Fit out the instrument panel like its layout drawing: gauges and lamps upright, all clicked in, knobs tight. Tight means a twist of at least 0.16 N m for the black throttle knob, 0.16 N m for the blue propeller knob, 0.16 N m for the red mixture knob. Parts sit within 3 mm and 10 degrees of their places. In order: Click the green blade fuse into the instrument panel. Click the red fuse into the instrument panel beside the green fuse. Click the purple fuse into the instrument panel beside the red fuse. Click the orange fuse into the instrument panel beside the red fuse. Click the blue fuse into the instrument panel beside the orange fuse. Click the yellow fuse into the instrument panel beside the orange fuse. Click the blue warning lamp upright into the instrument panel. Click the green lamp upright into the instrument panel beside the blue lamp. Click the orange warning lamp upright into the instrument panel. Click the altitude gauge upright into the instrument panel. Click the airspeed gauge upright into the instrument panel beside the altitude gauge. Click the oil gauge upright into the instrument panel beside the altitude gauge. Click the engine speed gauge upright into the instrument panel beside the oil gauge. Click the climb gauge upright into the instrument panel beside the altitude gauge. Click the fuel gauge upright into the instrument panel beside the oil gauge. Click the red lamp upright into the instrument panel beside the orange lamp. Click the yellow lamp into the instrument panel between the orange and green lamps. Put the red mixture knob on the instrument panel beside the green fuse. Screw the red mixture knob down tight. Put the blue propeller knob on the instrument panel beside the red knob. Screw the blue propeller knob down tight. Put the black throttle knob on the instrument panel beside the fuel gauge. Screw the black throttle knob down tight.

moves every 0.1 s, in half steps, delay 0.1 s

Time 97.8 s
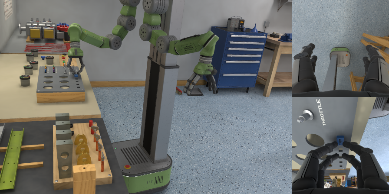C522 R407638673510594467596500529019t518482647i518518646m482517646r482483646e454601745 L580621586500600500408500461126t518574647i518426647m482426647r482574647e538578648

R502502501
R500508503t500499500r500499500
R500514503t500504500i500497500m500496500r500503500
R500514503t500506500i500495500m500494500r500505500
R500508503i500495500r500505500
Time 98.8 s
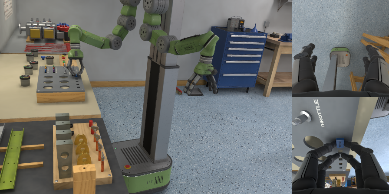C522 R407641673510594467596500529017t518483647i518516647m482507647r482492647e454602746 L580621586500600500408500461126t518574647i518426647m482426647r482574647e538578648

Rt500507497i500490496m500490495r500509495
Rt500522489i500469483m500471480r500529481
Rt500534480i500454467m500457463r500543464
Rt500535478i500453465m500456461r500544462
Rt500529484i500460474m500463471r500538472
Rt500523488i500467481m500469479r500530480
Rt500516493i500475488m500477486r500523487
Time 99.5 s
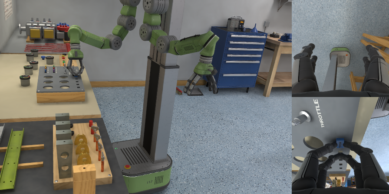C522 R407641673510594467596500529013t518485646i518514646m482504645r482495645e454602746 L580621586500600500408500461126t518574647i518426647m482426647r482574647e538578648

R500494503
R500488503
Rt500520491i500472486m500474484r500526485
Rt500524488i500467481m500469479r500530480
Rt500527485i500462476m500465474r500535475
Rt500530482i500458471m500461469r500539470
Rt500525487i500464479m500467477r500533478
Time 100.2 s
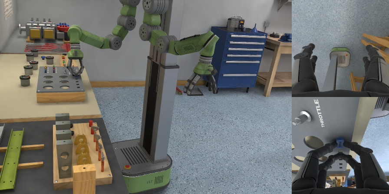C522 R407640673510594467596500529012t518486646i518514646m482504645r482495645e454602746 L580621586500600500408500461126t518574647i518426647m482426647r482574647e538578648

R502496504t500509496i500487495m500488494r500512494
R502498504t500499500i500501500m500501500r500499500
Rt500499500i500501500m500501500r500499500
Rt500499500i500502500m500501500r500498500
Rt500498500i500502500m500501500r500498500
Rt500495500i500504500m500506500r500494500
Rt500495500m500511500r500490500
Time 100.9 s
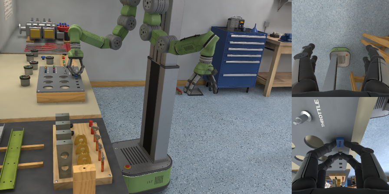C522 R407640673510594467596500529020t518482646i518518647m482507646r482491646e454602746 L580621586500600500408500461126t518574647i518426647m482426647r482574647e538578648

R500500503t500498500i500501500m500511501r500491501
Rt500501500r500494501
Rt500502500
hold
R500496503m500501500r500499500
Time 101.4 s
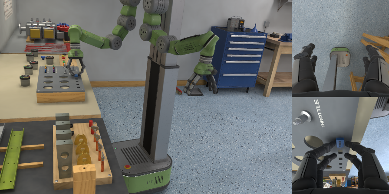C522 R407640673510594467596500529023t518480646i518519647m482519647r482481647e454602746 L580621586500600500408500461126t518574647i518426647m482426647r482574647e538578648

R502490501
R502480501
R499472504t500497500i500503500m500503500r500497500
R493464520
R485458538r500497500
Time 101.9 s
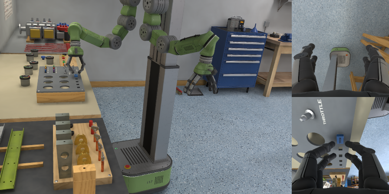C522 R406634675510594467596500529027t518478646i518521647m482521647r482479647e453600745 L580621586500600500408500461126t518574647i518426647m482426647r482574647e538578648

R475464561
R468476578
R461486588
R459492594
R460496597
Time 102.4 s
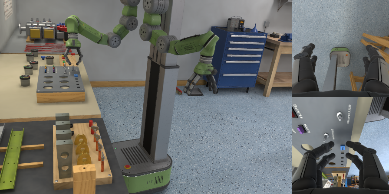C522 R397628695510594466596501529029t518477646i518522647m482522647r482477647e452599753 L580621586500600500408500461126t518574647i518426647m482426647r482574647e538578648

R458498595
R458500595
R460502597
R458500595
R458500595
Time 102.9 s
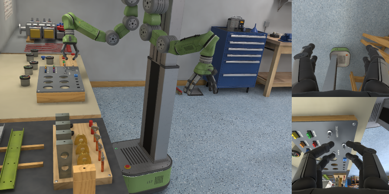C522 R384628723510594467596500529029t518477646i518522647m482522647r482477647e449596760 L580621586500600500408500461126t518574647i518426647m482426647r482574647e538578648

R460500597
R460500597
R458500595
R458502595
R458504595
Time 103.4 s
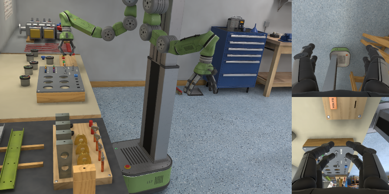C522 R374628746510594466596500529029t518477646i518522647m482522647r482477647e442590768 L580621586500600500408500461126t518574647i518426647m482426647r482574647e538578648

R459508594
R461518591
R465530586
R472542566e477488525 Le500502500
R481548543
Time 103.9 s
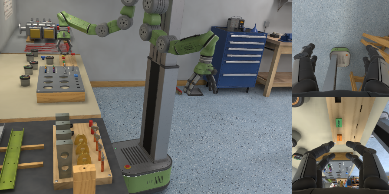C522 R363636770511594467596499529029t518477646i518522647m482522647r482477647e432586776 L580620587500600500408500461126t518574647i518426647m482426647r482574647e538578648

R492542521
R500530507
R502518501
R503510500
R502506501
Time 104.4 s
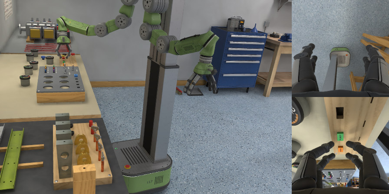C522 R363643772510594467596500529029t518477646i518522647m482522647r482477647e432588777 L580621586500600500408500461126t518574647i518426647m482426647r482574647e538578648

hold
hold
hold
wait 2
R501500498
hold
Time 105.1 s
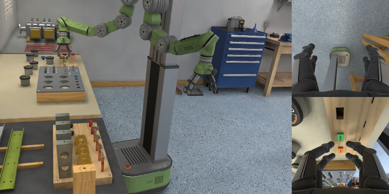C522 R363643772510594467596500529029t518477646i518522647m482522647r482477647e432588777 L580621587500600500408500461126t518574647i518426647m482426647r482574647e538578648

R503498500
hold
hold
R500512503
R500524503500502500500
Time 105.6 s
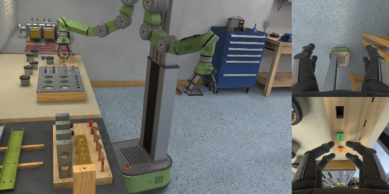C522 R363645772510594467596500529029t518477646i518522647m482522647r482477647e432588777 L580621587500600500408500461126t518574647i518426647m482426647r482574647e538578648

R502528501
R502524501
R502516501
R503508502
R503504502
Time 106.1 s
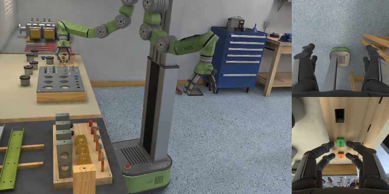C522 R363650772510594467596500528029t518477646i518522646m482522647r482477647e432590777 L580621587500600500408500461126t518574647i518426647m482426647r482574647e538578648

hold
R502500501
Rt500502500i500498500m500497500r500503500
Rt500505500i500496500m500494500r500505500
R502502501r500505500
Rt500505500i500496500m500494500r500505500
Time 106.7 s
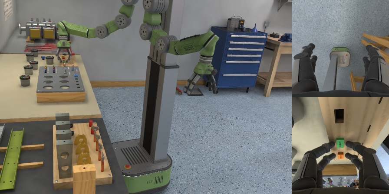C522 R363650772510594467596500528023t518481646i518520646m482518647r482481647e432590777 L580621587500600500408500461126t518574647i518426647m482426647r482574647e538578648

Rt500505500i500496500m500494500r500505500
Rt500505500i500496500m500494500r500505500
Rt500505500i500495500m500494500r500505500
Rt500499500i500501500m500494500r500505500
Rm500494500r500505500
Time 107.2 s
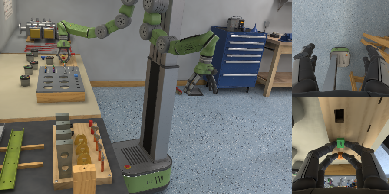C522 R363650772509594467596500528016t518485647i518518647m482510647r482488647e432590777 L580621586500600500408500461126t518574647i518426647m482426647r482574647e538578648

Rm500495500r500505500
Rr500505500
Rt500507497i500490496m500489494r500510495
Rt500522489i500469484m500469479r500530480
Rt500534479i500454468m500456461r500543463
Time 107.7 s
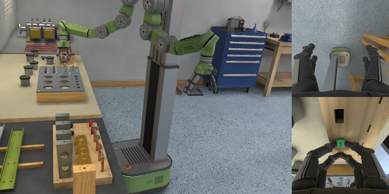C522 R363650772510594467596500528013t518486646i518516645m482504646r482494646e432590777 L580621587500600500408500461126t518574647i518426647m482426647r482574647e538578648

Rt500535478i500454467m500455460r500544462
Rt500529483i500461475m500461469r500538471
Rt500523489i500468483m500468478r500531480
Rt500516493i500476489m500475485r500523487
hold
R502498501t500517492m500475485
R500490500
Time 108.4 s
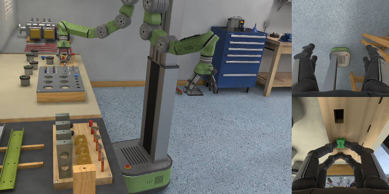C522 R363650772510594467596500528013t518487646i518516645m482504646r482494645e432590777 L580621587500600500408500461126t518574647i518426647m482426647r482574647e538578648

R500480500
R502466501
R502456501
R504444495t500519491i500473487m500473483r500526484
R508436486t500523488i500468483m500468478r500531480
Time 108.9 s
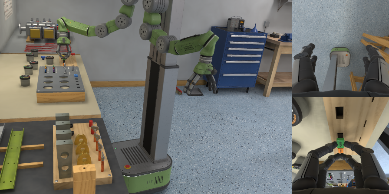C522 R363640771509594467596500528013t518487646i518516645m482504646r482494645e432587777 L580621587500600500408500461126t518574647i518426647m482426647r482574647e538578648

R516434467t500527485i500463478m500464473r500535475
R525438449t500530482i500459473m500460467r500539469
R533450427t500533479i500455468m500457462r500542464
R538464414t500535476i500452463m500454456r500545459
R543478407
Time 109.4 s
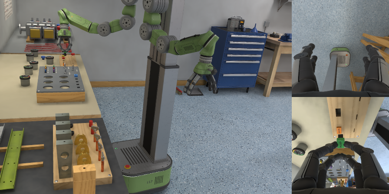C522 R370625755509594468596501528012t518488645i518516645m482503645r482495645e439585771 L580621587500600500408500461126t518574647i518426647m482426647r482574647e538578648

R542488405m500454457
R542496405
R542498405
R544500406
R544500406
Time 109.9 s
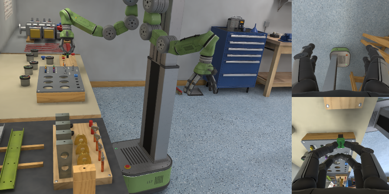C522 R382624726509594468596500528012t518488645i518516645m482503645r482495645e447590762 L580621586500600500408500461126t518574647i518426647m482426647r482574647e538578648

R543500407
R541498406
R541498406
R543500407
R541500406
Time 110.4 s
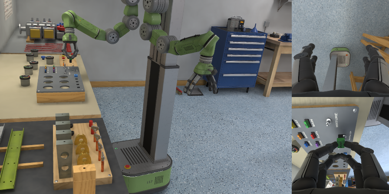C522 R393624700510594468596500528012t518488645i518516645m482503645r482495645e450594754 L580621586500600500408500461126t518574647i518426647m482426647r482574647e538578648

R541498406
R543498407
R541500409
R541504409
R540508411497502500500
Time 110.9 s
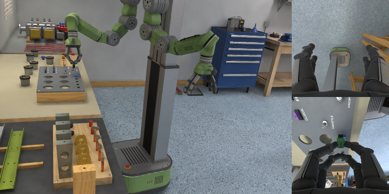C522 R404625676510594468596500528012t518488645i518516645m482503645r482495645e450595744 L580621586500600500408500461126t518574647i518426647m482426647r482574647e538578648

R534516423
R525522442
R516526467
R507524487
R501518498t501532479i499454466m500456460r500543463
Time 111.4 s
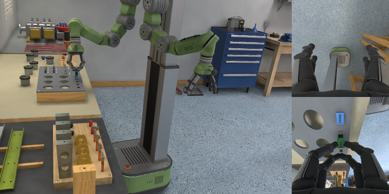C522 R410631661510594467596500527012t518488645i518516645m482503645r482495645e451596738 L580621586500600500408500461126t518574647i518426647m482426647r482574647e538578648

R500510503t501527485i499460475m500461470r500537472
Rt500521489i499467482m500468478r500531480
R500502503t500515493i499475488m500476485r500523487
Ri499475488
Rt500516493m500475485
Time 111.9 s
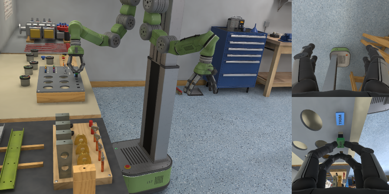C522 R410633661509594467596500527013t519487646i518516645m482504646r482494645e452596738 L580621586500600500408500461126t518574647i518426647m482426647r482574647e538578648

hold
hold
hold
hold
R501498506
hold
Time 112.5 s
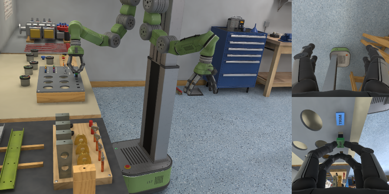C522 R410632662509594467596500527013t519486646i518515645m482504646r482494645e452597738 L580621586500600500408500461126t518574647i518426647m482426647r482574647e538578648

hold
hold
R500506503500498500500
R503512502500496500500
R503516502500496500500
R500514503
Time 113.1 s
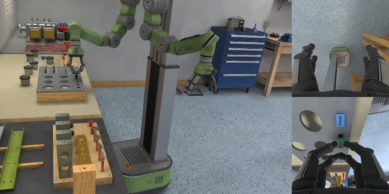C522 R410635662510594467596500529013t519486646i518515645m482504646r482494645e452597739 L580621586500600500408500461126t518574647i518426647m482426647r482574647e538578648

R500514503
R500514503
hold
hold
Rt500518492i500476489
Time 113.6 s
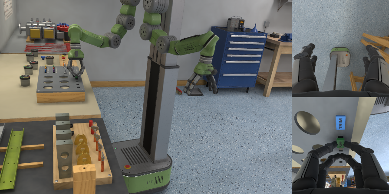C522 R410638662510594467596500530013t519486646i518515645m482504646r482494645e452598739 L580621586500600500408500461126t518574647i518426647m482426647r482574647e538578648

hold
R502500504
R502506504
R500512503t500513494i500481492m500481489r500518490
R500512503t500505498i500493498m500493497r500507497
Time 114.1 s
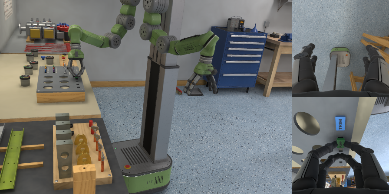C522 R410639662510594467596500530013t519487646i518516645m482504646r482494645e453598739 L580621586500600500408500461126t518574647i518426647m482426647r482574647e538578648

R500508503t500499500i500501500m500501500r500499500
Rt500499500i500501500m500501500
Rt500498500i500501500m500501500r500499500
Rt500498500i500501500m500502500r500498500
Rt500496500i500504500m500506500r500494500
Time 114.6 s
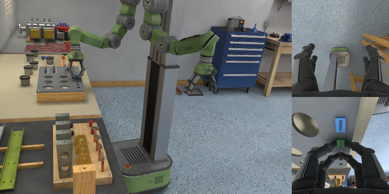C522 R410640662510594467596500530019t519484646i518518646m482507646r482491646e453598740 L580621586500600500408500461126t518574647i518426647m482426647r482574647e538578648

Rt500496500i500505500m500511500r500491500
Rt500498500i500503500m500511500
Rt500501500i500500501r500495500
R502498501t500501500i500498500
R502490501500502500500i500497500
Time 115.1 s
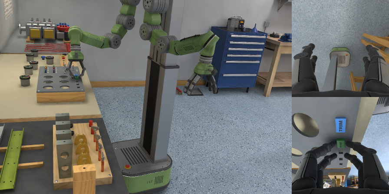C522 R410640662510594467596500530024t519481646i518522647m482518646r482482646e453598740 L580621586500600500408500461126t518574647i518426647m482426647r482574647e538578648

R503482502t500502500i500497500m500497500r500501501
R503484502500502500500t500504500i500495500m500495500r500503501
R502490501t500504500i500495500r500504500
Rt500504500i500495500m500496500r500505500
R500498503t499500500i500499500m500499500r500501500
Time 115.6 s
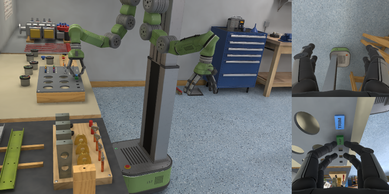C522 R410638662510594467596500528013t519486646i518515647m482514646r482486647e453598739 L580621586500600500408500461126t518574647i518426647m482426647r482574647e538578648

R500502503t500509497i500486495m500486495r500514495
R500504503t500502500i500498500m500499500r500502500
R500512503t500506498i500490496m500491496r500510496
R500520503t500497502i500504502m500505502r500496502
R502528504i500505503
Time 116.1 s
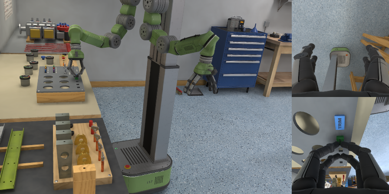C522 R410639662509594467596500528000t518491645i518507643m482507644r482493645e453598739 L580621587500600500408500461126t518574647i518426647m482426647r482574647e538578648

R499534504i500507505r500495502
R499534504t500496502i500508506
R499532504t500495502i500509506
R498520503i500511507
R498508503t500491502i500516507m500503500r500496500
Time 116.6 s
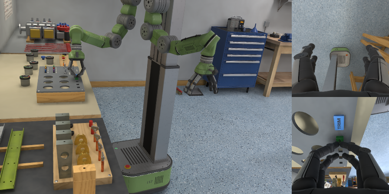C522 R410639662509594468596501528002t518489646i518507643m482512646r482488646e453598739 L580621587500600500408500461126t518574647i518426647m482426647r482574647e538578648

R498500503t500486502i500522507m500507500r500493500
R499496504t500492500i500524506
R504498505t500499499i500524505
Ri500511501r500498500
R503496502t500502500i500494498
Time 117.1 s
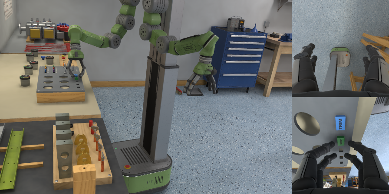C522 R410638662510594468596500528034t518480646i518530650m482519646r482482646e453598739 L580621586500600500408500461126t518574647i518426647m482426647r482574647e538578648

Ri500489497
R500506503
R500516503t500503500i500495499m500498500r500503500
R500514503t500505500i500494499m500496500r500505500
R500506503t500505500i500494500m500496500
